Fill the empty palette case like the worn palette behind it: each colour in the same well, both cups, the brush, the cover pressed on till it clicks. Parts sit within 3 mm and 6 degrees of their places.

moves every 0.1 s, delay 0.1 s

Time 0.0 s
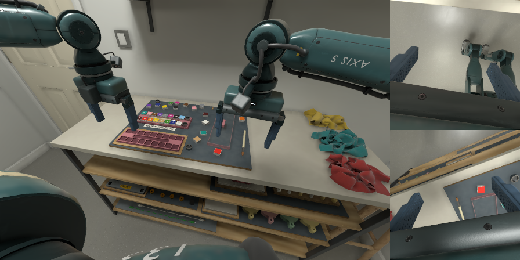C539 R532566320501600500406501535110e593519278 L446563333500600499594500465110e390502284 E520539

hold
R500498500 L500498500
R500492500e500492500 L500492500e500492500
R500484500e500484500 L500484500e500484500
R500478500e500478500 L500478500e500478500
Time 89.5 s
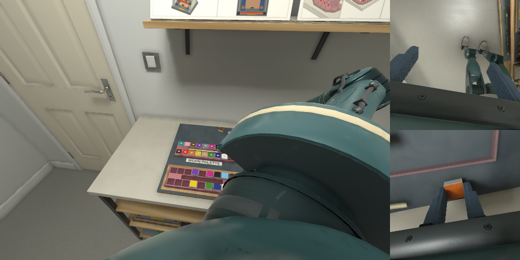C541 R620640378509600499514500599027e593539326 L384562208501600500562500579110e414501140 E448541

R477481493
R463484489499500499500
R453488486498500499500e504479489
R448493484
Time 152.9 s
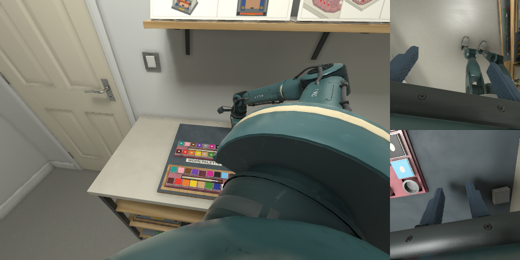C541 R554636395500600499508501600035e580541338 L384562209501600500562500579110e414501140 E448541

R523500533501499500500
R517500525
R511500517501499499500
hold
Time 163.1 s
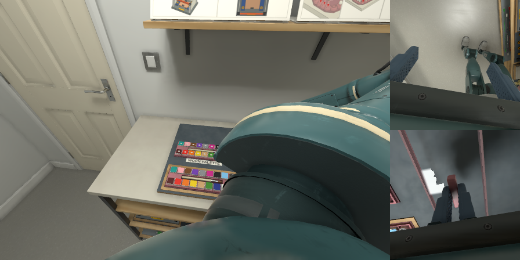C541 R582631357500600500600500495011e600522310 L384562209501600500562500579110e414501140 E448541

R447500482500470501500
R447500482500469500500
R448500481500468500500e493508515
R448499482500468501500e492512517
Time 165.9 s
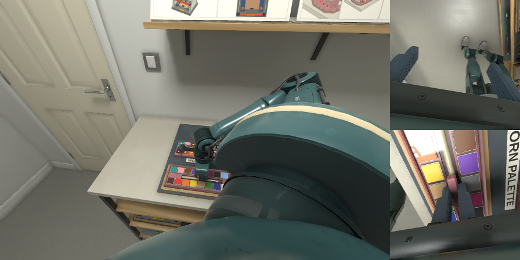C541 R509638333500600500514500599012e574547343 L384562209501600500562499579110e414501141 E448541

hold
hold
R501503500
R501498500
R501497500
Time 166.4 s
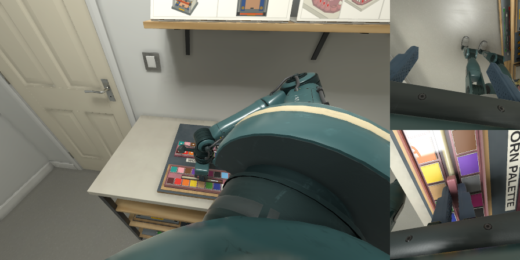C541 R509639333500600500514500599011e574547343 L384562209501600500562499579110e414501140 E448541

hold
hold
hold
R500499500
R500501500500500500534
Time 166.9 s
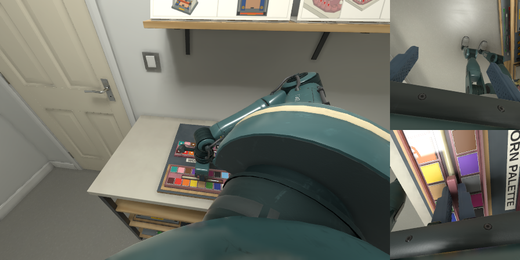C541 R509638333501600500514500599011e574547342 L384562208501600500562500579110e414501140 E448541

hold
hold
hold
hold
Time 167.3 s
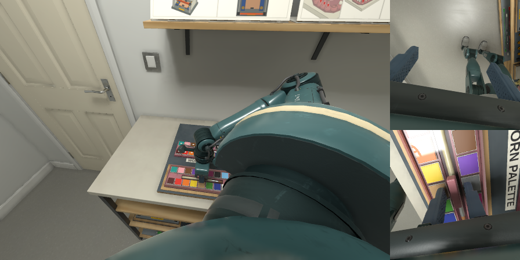C541 R509639333500600500514500599034e574547342 L384562209501600500562500579110e414501140 E448541

hold
R500498500
R500490500
R500480500
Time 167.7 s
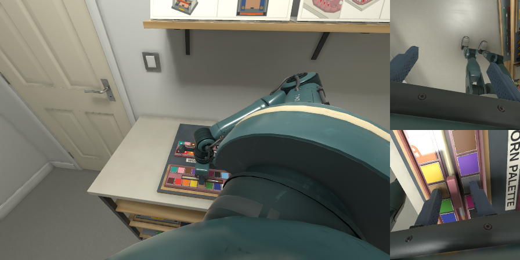C541 R509638333501600500514500599045e574547342 L384562209501600500562500579110e414501140 E448541

R500467500
R500458500
R500454500
R500454500
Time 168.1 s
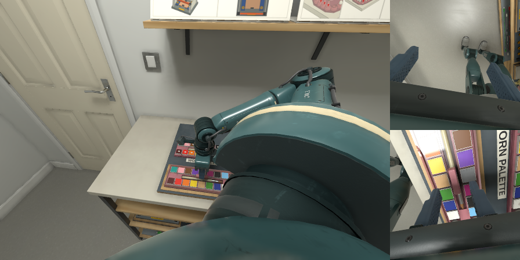C541 R509626333500600500514500599045e578542340 L384562209501600500562500579110e414501140 E448541

R500462500
R500473499
R500486500
R500495500
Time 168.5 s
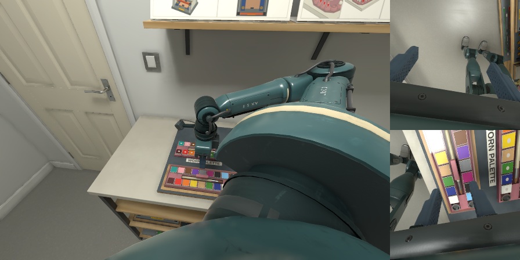C541 R509610333500600500514500599045e582538337 L384562209501600500562500579110e414501140 E448541

hold
hold
hold
hold
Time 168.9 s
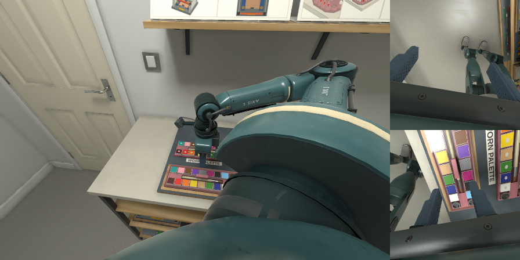C541 R509609333501600500514500599045e582538337 L384562209501600500562500579110e414501140 E448541

hold
hold
hold
hold
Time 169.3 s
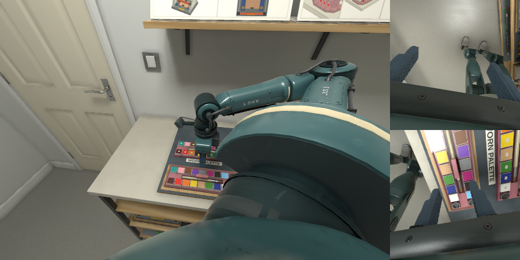C541 R509609333501600500514500599045e582538337 L384562209501600500562500579110e414501140 E448541

hold
hold
hold
hold
